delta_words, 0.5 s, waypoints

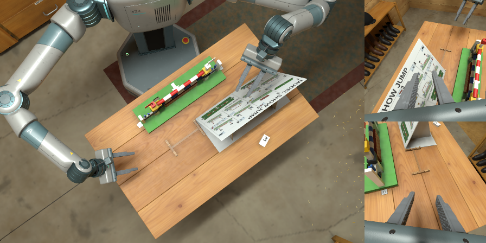R -201 1328 23, 59 79 14, 21 1 -98, 54. L 234 1140 282, -29 77 -57, -90 0 44, 34. Base. Camera 2292, 0 99 14, 100 -1 0

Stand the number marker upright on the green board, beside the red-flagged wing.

R left 2 down 70 near 148 cw 9 tipright 3 L right 0 tipaway 0 B500500500
